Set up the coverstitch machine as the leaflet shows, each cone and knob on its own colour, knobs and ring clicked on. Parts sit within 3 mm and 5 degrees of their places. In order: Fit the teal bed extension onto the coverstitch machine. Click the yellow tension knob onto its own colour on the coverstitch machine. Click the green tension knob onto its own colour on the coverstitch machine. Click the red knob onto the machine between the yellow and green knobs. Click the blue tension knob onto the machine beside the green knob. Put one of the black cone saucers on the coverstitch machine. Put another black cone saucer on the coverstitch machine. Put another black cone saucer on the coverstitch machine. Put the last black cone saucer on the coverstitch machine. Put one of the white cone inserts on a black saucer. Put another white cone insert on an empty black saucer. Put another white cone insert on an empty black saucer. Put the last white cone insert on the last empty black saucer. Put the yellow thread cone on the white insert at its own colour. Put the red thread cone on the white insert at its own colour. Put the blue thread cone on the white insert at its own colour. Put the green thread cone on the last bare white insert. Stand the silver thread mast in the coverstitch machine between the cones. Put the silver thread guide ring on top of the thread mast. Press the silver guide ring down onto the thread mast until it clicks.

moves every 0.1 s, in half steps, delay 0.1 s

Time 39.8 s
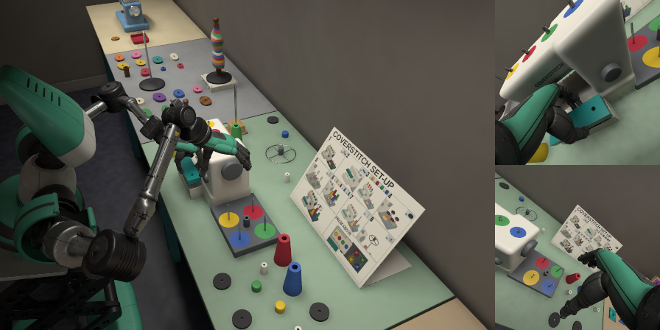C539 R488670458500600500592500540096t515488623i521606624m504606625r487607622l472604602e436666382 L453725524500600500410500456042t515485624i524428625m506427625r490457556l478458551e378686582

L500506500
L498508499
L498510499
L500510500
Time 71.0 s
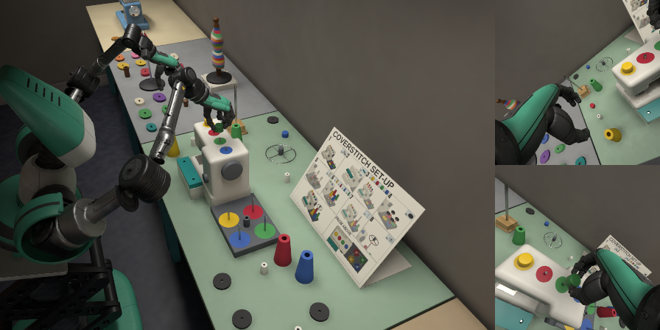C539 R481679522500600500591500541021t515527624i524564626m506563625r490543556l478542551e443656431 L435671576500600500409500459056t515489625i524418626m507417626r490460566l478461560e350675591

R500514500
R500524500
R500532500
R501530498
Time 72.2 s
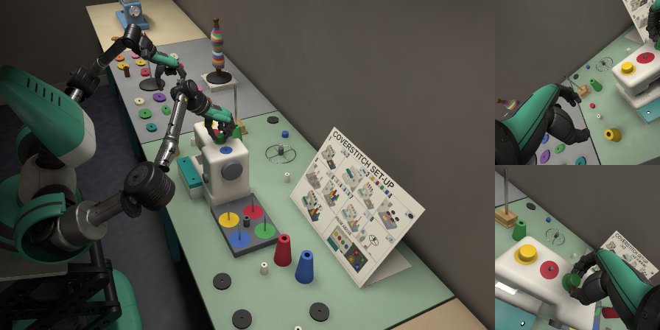C539 R482688522500600500591500541021t515527624i524564626m506563625r490543556l478542551e445660429 L435671576500600500409500459056t515489625i524418626m507417626r490460566l478461560e350675591

Rt501509498i499494498m500497499
R498500499t500499500i500499500m500499500
R498498499i500501500m500501500
R498494499t500499500i500502500m500502500
R498480499t500499500i500502500m500503500
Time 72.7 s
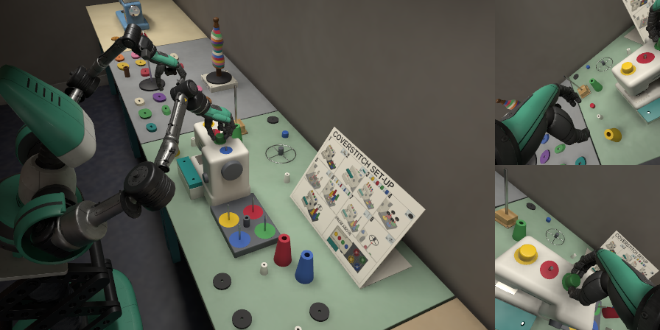C539 R482688522500600500591500541024t515525624i524565626m506564625r490543556l478542551e445660429 L435671577500600500409500459056t515489625i524418626m507417626r490460566l478461560e350675591

R493470496t500498500i500503500m500503500e492486501
R475476489t500495500i500506500m500506500r500499504l500499501e491482489
R460488482t500497500l500498505
R469502484t500499500r500498507l500499504
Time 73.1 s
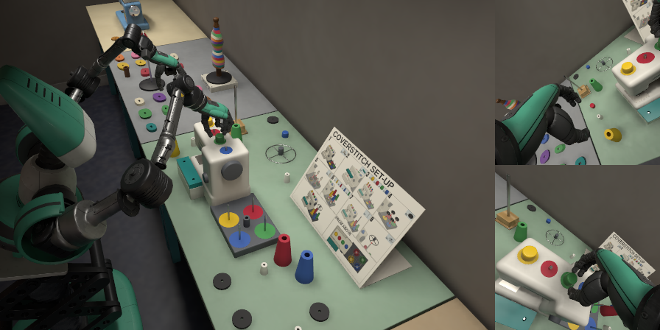C539 R480684521500600500591500541030t514523624i524568626m506568625r490543557l478541551e444658429 L435671577500600500409500459056t515489625i524418626m507417626r490460566l478461560e350675591

R487510494l500499503
R497522500r500501503l500500502 L500500500
R502526501i500499499r500500502
R500536500r500500502l501500502
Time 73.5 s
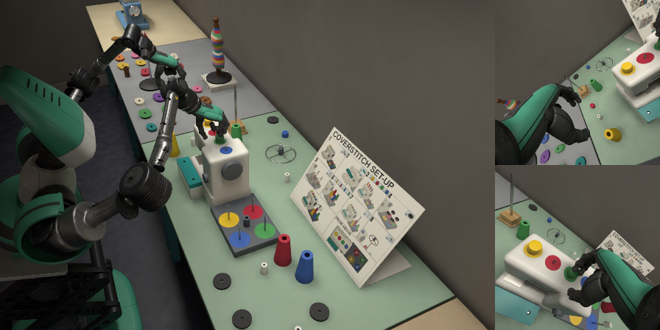C539 R476685519501600501591498540034t514522624i524571625m506571625r490541563l478540556e444658426 L435671576500600500409500459056t515489625i524418626m507417626r490460566l478461560e350675591

R500542500
R500542500i500500501m501501501l501500502
Rr500499501
R502526501m501501502
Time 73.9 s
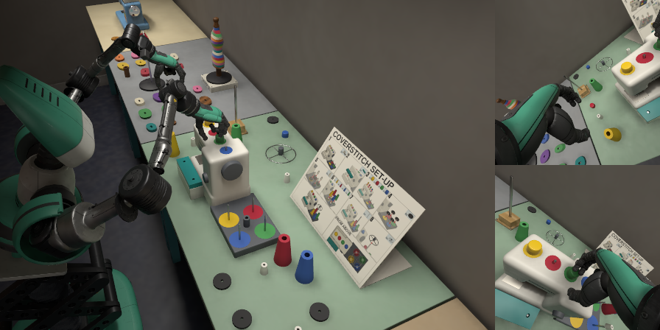C539 R476686519504600503591495540034t514522624i524572624m506571624r490541565l479540558e445659424 L435671576500600501409500459056t515489625i524418626m507417626r490460566l478461560e350675592

R502514501l500499501
R502500501i499499501
R503490503i499500501m500501502
R521488510e495492522
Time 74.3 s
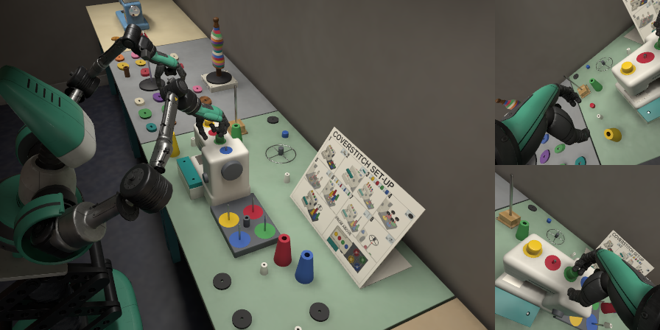C539 R476685519501600501591498541034t514522624i524571625m507571625r490540566l479539560e445659425 L435671577500600500409500459056t515489625i524418626m507417626r490460566l478461560e350675592

R536492517e497498526
R530508514m500500499e500504518
R513524506
R503528500
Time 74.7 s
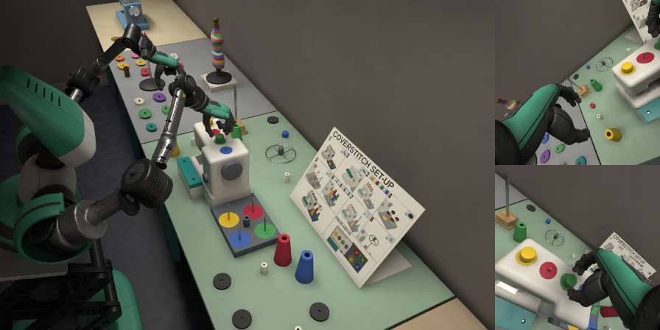C539 R481685522500600500591500541034t514522624i523571626m506572626r490540566l479539560e444658429 L435671576500600501409500459056t515489625i524418626m507417626r490460566l478461560e350675591

R500522497
R498514499
hold
hold
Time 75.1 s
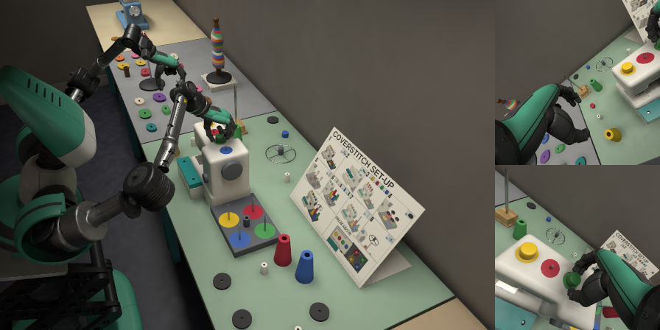C539 R481689521500600500591500541034t514522624i523571626m506572625r490540566l479539560e445660428 L435671576500600501409500459056t515489625i524418626m507417626r490460566l478461560e350675591

hold
Rt501505500i500493499m500495500
hold
Ri500494500m500495500
Rt500504500i501500500m500494500
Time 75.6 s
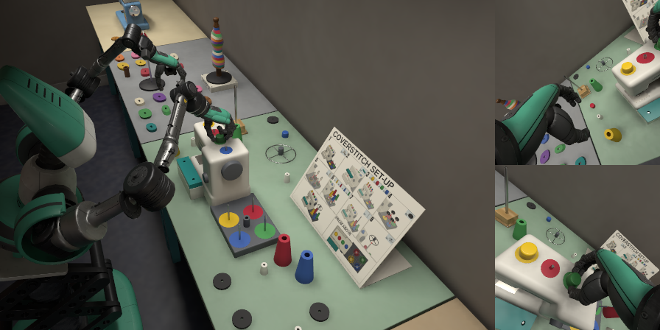C539 R481689522500600500591500541026t515526624i523567626m506568625r490540566l479539560e445660428 L435671576500600500409500459056t515489625i524418626m507417626r490460566l478461560e350675591

Rt500499500
Rt500501499i500497499m500499499
Rt500503499i499494499m500499499r500500499l500501499
Ri499495499r500500497l500501498
Rm500498499
Rl501500498
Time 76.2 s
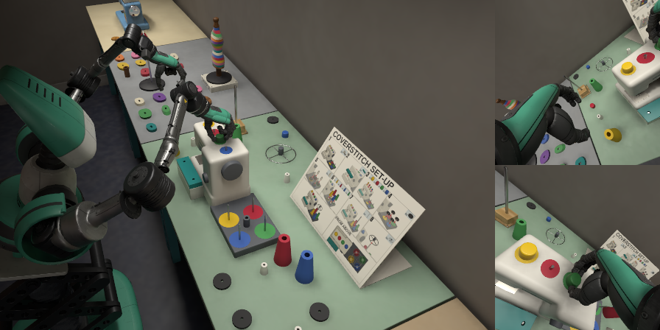C539 R481689522500600500591500541025t515526624i524566626m507566626r490540565l478539559e445660428 L435671577500600500409500459056t515489625i524418626m507417626r490460566l478461560e350675592

Rr500501498l501500498
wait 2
R498496499
R498494499
R498492499
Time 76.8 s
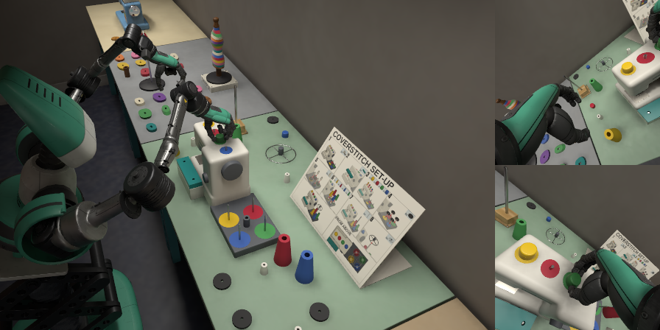C539 R481689522500600500591500541025t515527624i524566626m507566625r490541562l479540556e445660429 L435671577500600500409500459056t515489625i524418626m507417626r490460566l478461560e350675592

R497490500
hold
hold
hold
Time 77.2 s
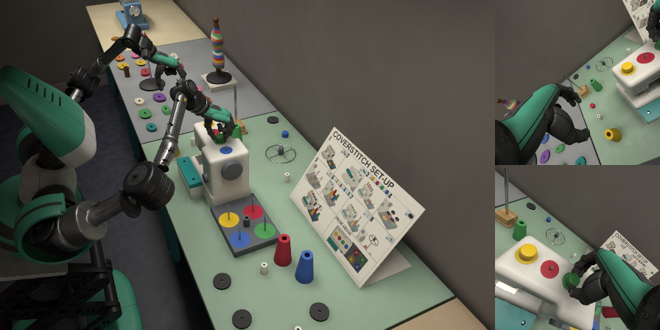C539 R481688522500600500591500541023t515527624i524566625m507565625r490541562l479540556e445660429 L435671577500600500409500459056t515489625i524418626m507417626r490460566l478461560e350675592

Ri500498500m500499500 Lt500498500i500503500m500504500
R498498499t500501500i500499500 Lt500495500i500505500m500506500
Rt500499500i500501500m500501500 Lm500506499
Rt500498500i500501500m500502500 Lt500496500i500504500m500504499
Rt500497500i500502500m500502500 Lt500500499i500502500
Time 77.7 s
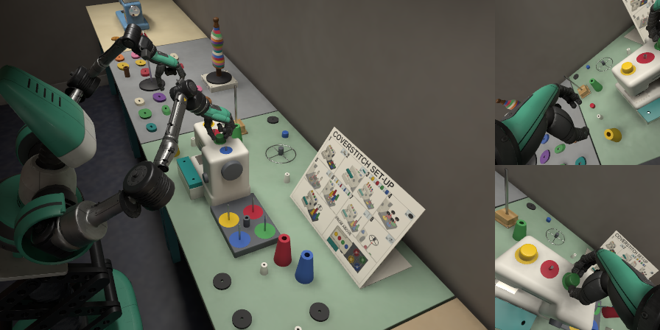C539 R481688522500600500591500541024t515527624i524567626m507566625r490541562l479540556e445660429 L435671576500600500409500459047t515485625i524423626m506423626r490460566l478461560e350675591

R500498500t500497500i500503500m500503500 Lt500494499i499504499m500504499r500500499l501500499
Rt500495500i500506500m500506500r500500501l500500501 Lt500499500i500501499m500501500r500500501l501500500
Rr500500502l500500502 Lt500495500i499503500m500502500r500499500
Lt500500501i500499501m500498501r500500501
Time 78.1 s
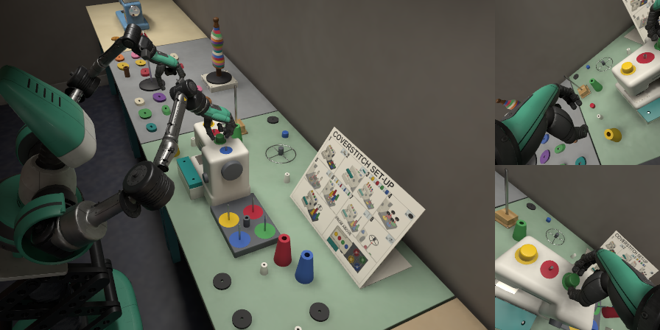C539 R481688522500600500591500541033t515523624i524571626m507571625r490541562l479540556e445660429 L435671577500600500409500459041t515482624i524426625m506426625r490460566l479461559e350675592

Rr500500502l500500502 Li500499500
R498496499r500500502 L502502501t500501500
R498478496 L509518508
R501460490l500499501 L518538515
R503456466 L526556525
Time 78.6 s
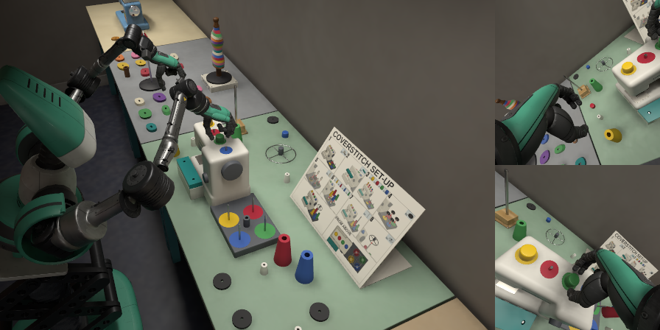C539 R481687521500600500591500541037t515521624i524573626m507573625r490541565l479540559e445659429 L436672577500600500409500459041t515481624i524425625m506425626r490460566l479461560e350675592

R506464437e497488448 L532568530
R511472410e499494423 L538582535
R511476394e498502409 L543590536
R510480388e496512408 L546596541
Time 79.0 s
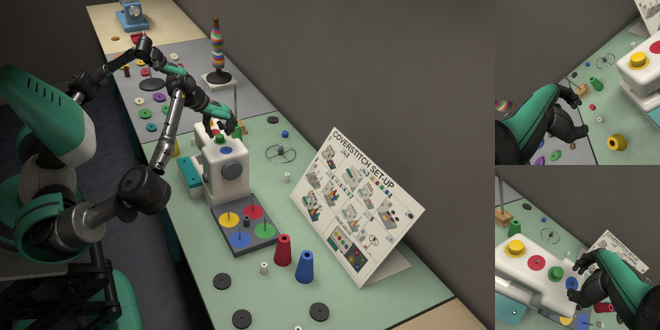C539 R482679511501600500591499541037t515521624i524573626m507573625r490541565l479539560e444657420 L443686583500600500409500460042t515481624i524425625m506424626r490460566l479461560e349681593

R510478388e489512410 L548598543
R512480390 L545598543
R512478387 L546594541
R511480391 L545592540
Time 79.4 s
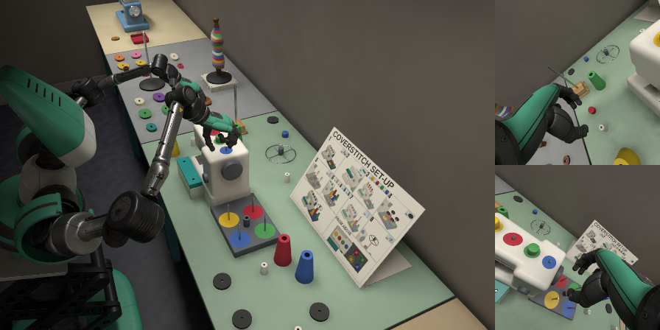C539 R485675488500600501591499541037t515521624i524573626m507573625r490541565l479539560e442660401 L452705591499600500408500460042t515481624i524425625m506424626r490460566l479461560e350687594

R511480397 L543590539
R509484411e478514445 L537578534
R506486424 L532566530
R505486441 L526550522
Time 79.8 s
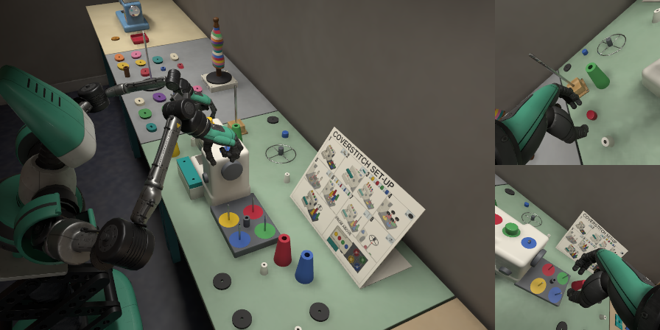C539 R487671467500600501591499541037t515521624i524573626m507573625r490541565l479539560e439665387 L461724599499600500409499460042t515481624i524425625m506424626r490460566l479461560e355693593

R505492454 L517540517
R502494476 L511520509
R499498492
hold
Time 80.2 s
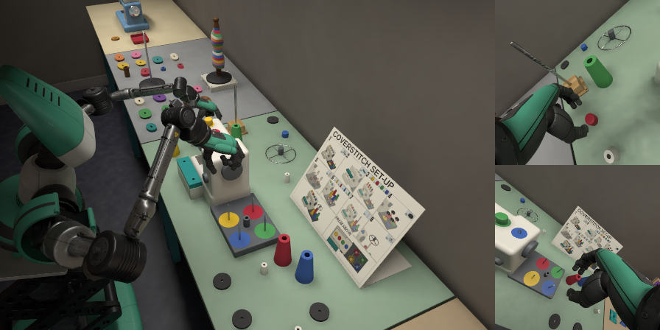C539 R488670458500600501591500541037t515521624i524573626m507573625r490541565l479539560e436667382 L465732603500600500409500460042t515481624i524425625m506424626r490460566l479461560e358696592

hold
hold
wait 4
L497514500
L496532499
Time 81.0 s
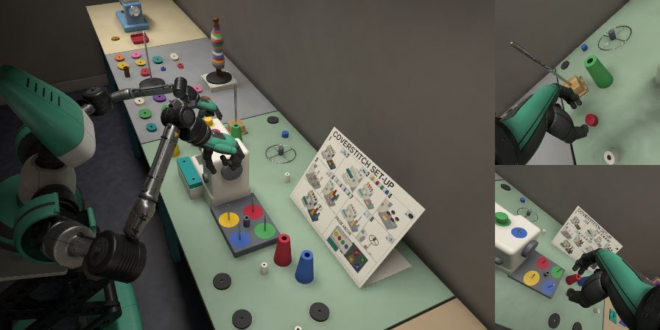C539 R488670458500600500591500541037t515521624i524573626m507573625r490541565l479539560e436667382 L465732603500600500409500460042t515481624i524425625m506424626r490460566l479461560e358696593

L493546499e492508504
L496548499
L497544500
L498538499
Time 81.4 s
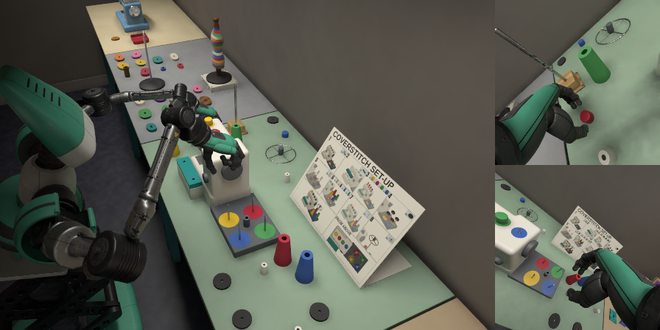C539 R488670458500600500591500541037t515521624i524573626m507573625r490541565l479539560e436667382 L464740603500600500409500459042t515481624i524425625m506424626r490460566l479461560e356698593

L498526499
L498518499
L500510500
hold
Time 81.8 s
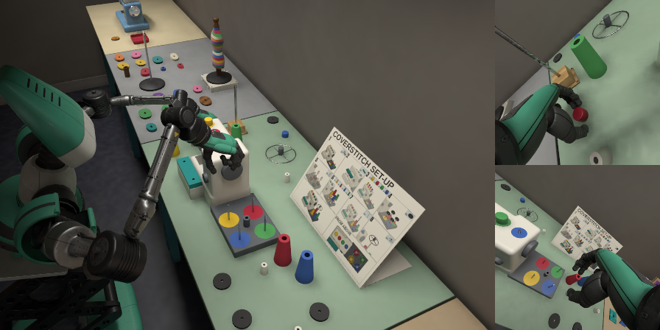C539 R488669458500600500591500541037t515521624i524573626m507573625r490541565l479539560e436667382 L464746603500600500409500460042t515481624i524425625m506425626r490460566l479461560e356700593

hold
hold
L499494502t500495500i500504500m500505500
L499488502
L500488500t500495500i500504500m500505500
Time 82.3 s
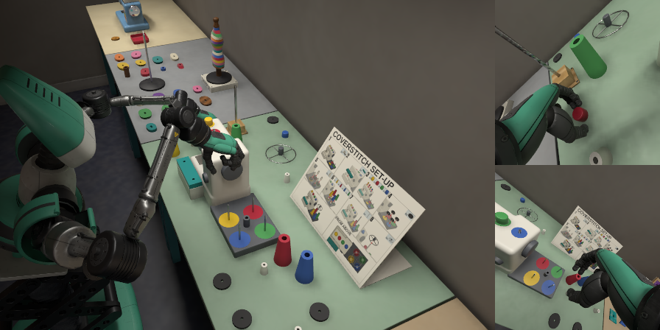C539 R488670458500600500591500541037t515521624i524573626m507573625r490541565l479539560e436667382 L464746603500600500409500460037t515480624i524427625m506427625r490460566l479461560e356700593

L500492500t500496500i500504500m500505500
Lt500497500i500504500m500505500
Lt500497500i500504500m500505500
Lt500496500i500504500m500505500
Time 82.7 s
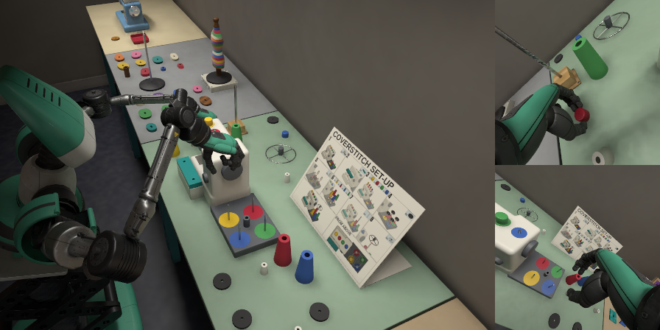C539 R488669458500600500591500541037t515521624i524573626m507573625r490541565l479539560e436667382 L464744603500600500409500459028t515475624i524431625m506433625r490460566l479461560e356699593

Lt500496500i500504500m500505500
Lt500501500i500504500m500501500
Lt500494499i500501500m500503499r500500499
Lt501487497i499503499m500505498r500500497l500500498
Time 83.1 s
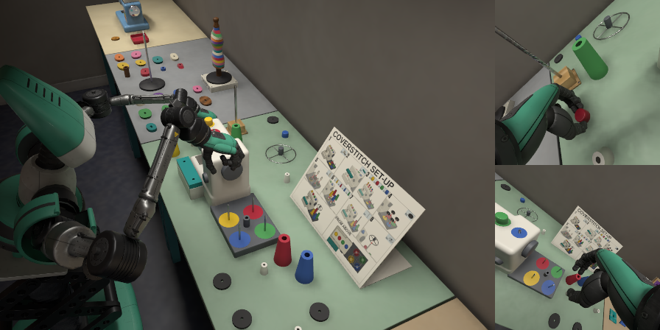C539 R488669458500600500591500541037t515521624i524573626m507573625r490541565l479539560e436667382 L464744603500600500409500460024t515474625i524435625m506436626r490460566l479461560e356699593

Lt502481495i499505498m499508497
Li499507498r500500497l501500497
L498488499t501483495i499509498m499510496r500500497l501499497
L498468499r500500497
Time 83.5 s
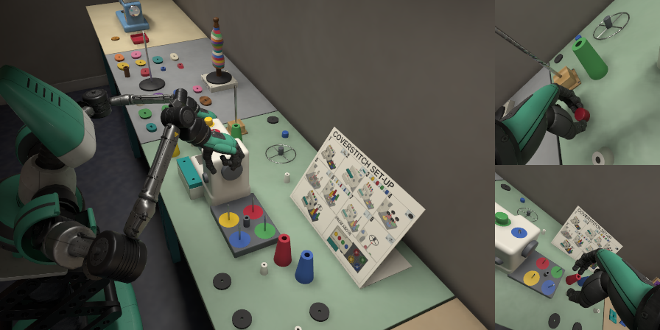C539 R488670458500600500591500541037t515521624i524573626m507573625r490541565l479539560e436667382 L464744603500600500409500460021t516472624i524434625m506437626r490460563l479461557e356699593

L501442496r500500497l500500498
L503424490m500508497r500500497l500500498
L505410478e514466496
L507404464r500499497l500499498
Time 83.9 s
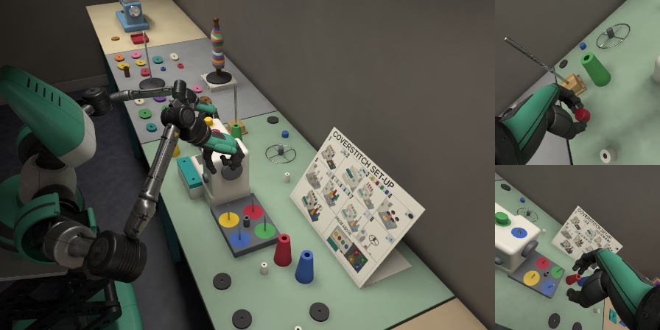C539 R488669458500600500591500541037t515521624i524573626m507573625r490541565l479539560e436667382 L464734602500600500409500459020t515472624i524435626m506438625r490460560l479461554e356697593

L510398451
L512400442
L516402438r499499499l500499499
L515406432e538458480
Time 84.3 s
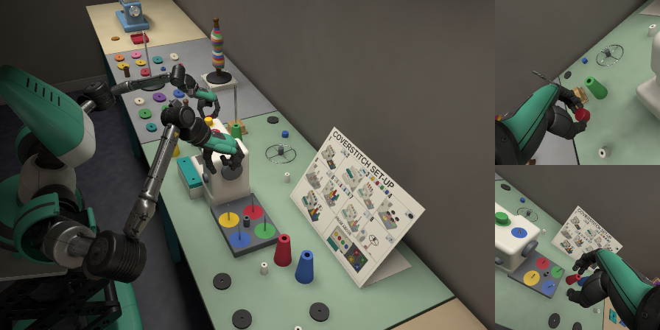C539 R488670458500600500591500541037t515521624i524573626m507573625r490541565l479539560e436667382 L466712592500600500409500460020t515472624i524435626m506437625r490459557l479460552e361690591

L515408429e542454475
L515412426i498509497r500499499l500499499e543452471
L516414422
L516418419
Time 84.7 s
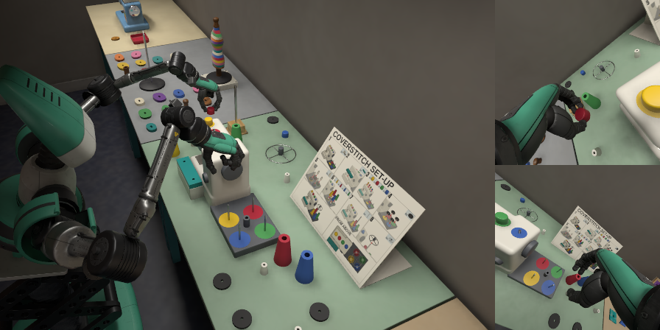C539 R488669458500600500591500541037t515521624i524573626m507573625r490541565l479539560e436667382 L469696579500600500409500459020t515472624i524435626m506437625r490459557l478459552e369681586

L518424413
L518434408
L516448401
L513464398e537466453
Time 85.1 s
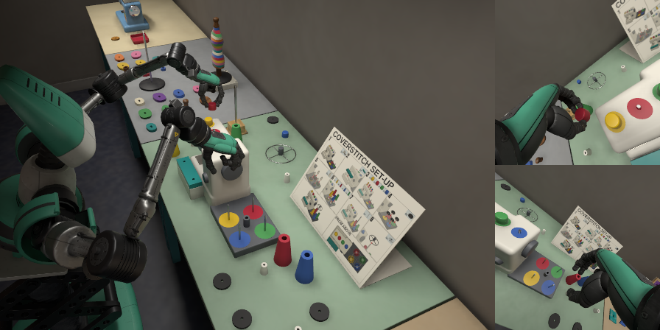C539 R488670458500600500591500541037t515521624i524573626m507573625r490541565l479539560e436667382 L473681562500600500409500459020t515472624i523435625m506438625r490458556l478458551e379672578

L511480402e532470456
L510490417
L507492433498500499500
L504498446
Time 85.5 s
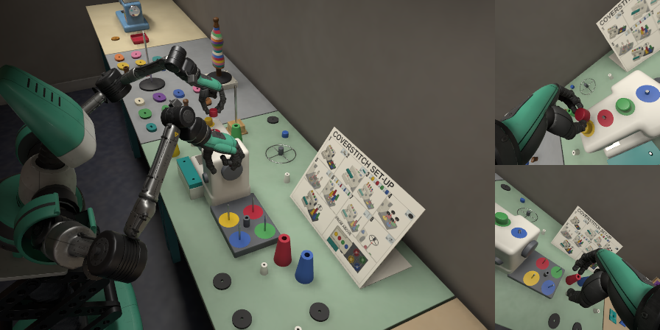C539 R488669458500600500591500541037t515521624i524573626m507573625r490541565l479539560e436667382 L475676541500600501409500459020t515472624i523435625m506438625r490458556l478458551e385667569

L502498463
hold
hold
L499500502
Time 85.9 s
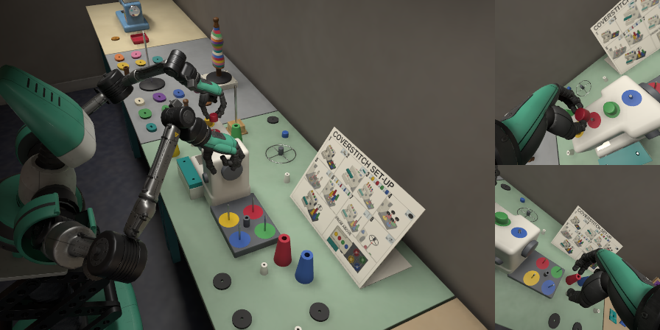C539 R488670458500600500591500541037t515521624i524573626m507573625r490541565l479539560e436667382 L476675534500600500409500459020t515472624i523435625m506438625r490458556l478458551e388666566

Lt500483495r500499500
hold
hold
L498504499
